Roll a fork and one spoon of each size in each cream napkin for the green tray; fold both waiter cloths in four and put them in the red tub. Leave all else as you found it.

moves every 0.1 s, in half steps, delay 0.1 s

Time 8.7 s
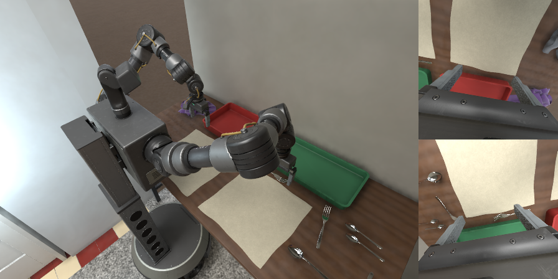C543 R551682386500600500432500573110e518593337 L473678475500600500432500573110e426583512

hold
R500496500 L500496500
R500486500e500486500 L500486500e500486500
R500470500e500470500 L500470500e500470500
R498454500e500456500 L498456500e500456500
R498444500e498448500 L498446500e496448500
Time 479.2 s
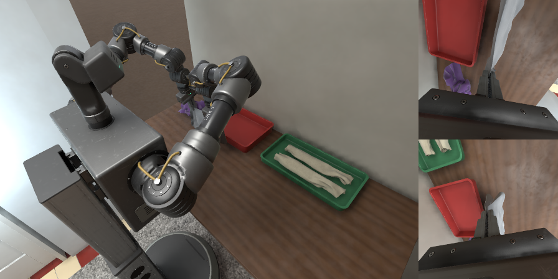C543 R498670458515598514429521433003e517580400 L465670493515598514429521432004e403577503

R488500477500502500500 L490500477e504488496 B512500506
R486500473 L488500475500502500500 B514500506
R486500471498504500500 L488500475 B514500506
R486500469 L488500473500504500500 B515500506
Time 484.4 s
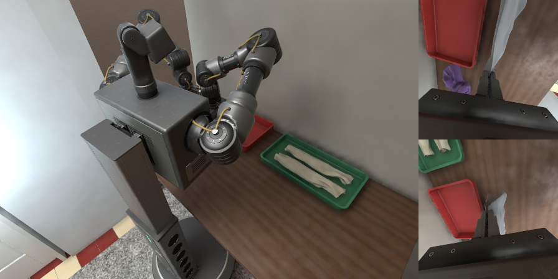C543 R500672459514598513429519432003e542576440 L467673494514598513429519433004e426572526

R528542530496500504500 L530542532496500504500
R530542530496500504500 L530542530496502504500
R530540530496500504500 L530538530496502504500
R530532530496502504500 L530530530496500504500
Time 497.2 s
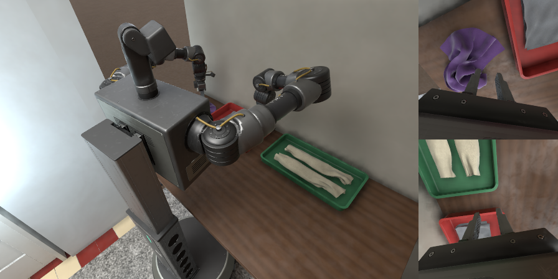C543 R550692461500600499433500426035e579599413 L472698561500600500519500402033e423607534

L511524491502460500500
L511524491502460500500
L511528491500460500500
L514530493500462500500
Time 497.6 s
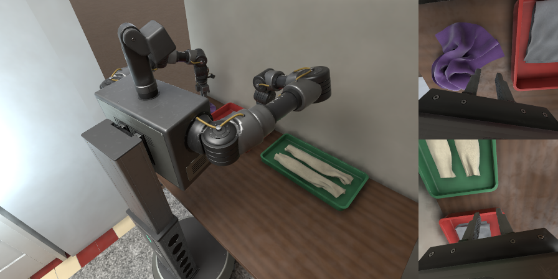C543 R550692461500600499433500426035e579599413 L474703559500600501544501410033e424611533

L511534491500462500500
L513534491500460500500
L511534491500460500500
L512534493502460500500
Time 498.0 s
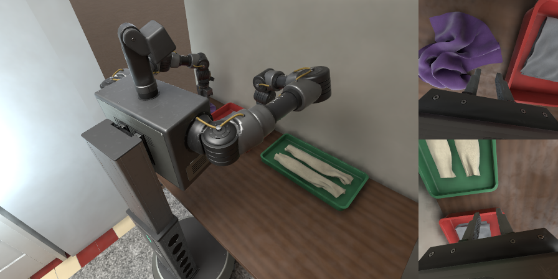C543 R550692461500600499433500426035e579599413 L477708558500600500563501422033e427617532

L511534491502460500500
L511534491500462500500
L511530491500466500500
L510524495500474498500
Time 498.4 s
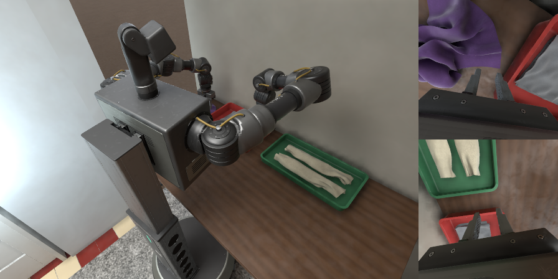C543 R550692461500600499433500426035e579599413 L479715557499600501581501441033e430622530

L506518496500480498500
hold
L500502498500496500500
hold
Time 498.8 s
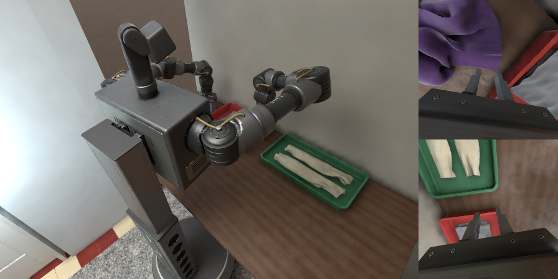C543 R550692461500600499433500426035e579599413 L480719556500600500590500456033e432626529

hold
hold
L502508502
L504516502
L506526504
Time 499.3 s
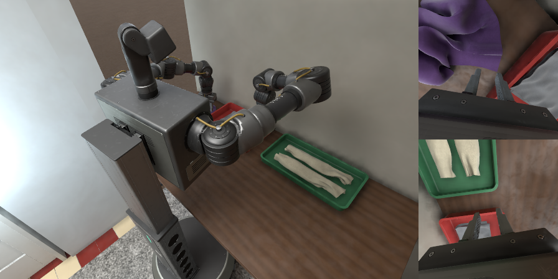C543 R550692461500600499433500426035e579599413 L480719556500600500590500456033e432626529

L506528504
L506530504
L504530502
L502528502
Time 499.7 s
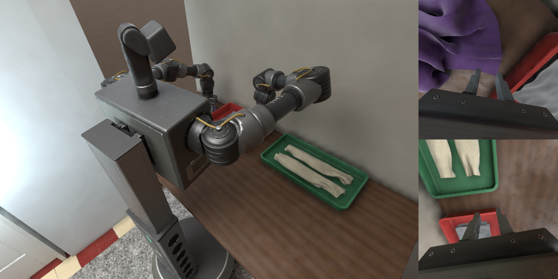C543 R550692461500600499433500426035e579599413 L481724556500600500590500456033e435629526

L500526502
L500520500
L500518500
hold
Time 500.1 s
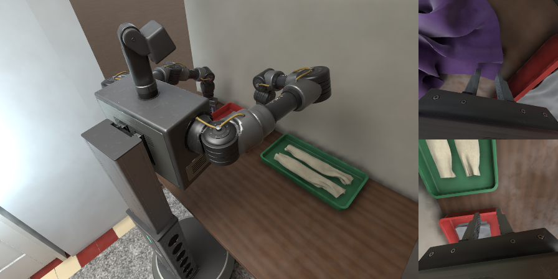C543 R550692461500600499433500426035e579599413 L482729556500600500590500456033e438632524

L500504500
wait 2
L500500500
L500502500
L500506500
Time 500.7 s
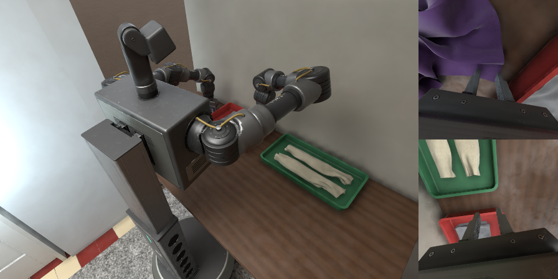C543 R550692461500600499433500426035e579599413 L482731557500600500590500456033e439633524

L500506500
L500506500
L500506498500500500497
L500508498
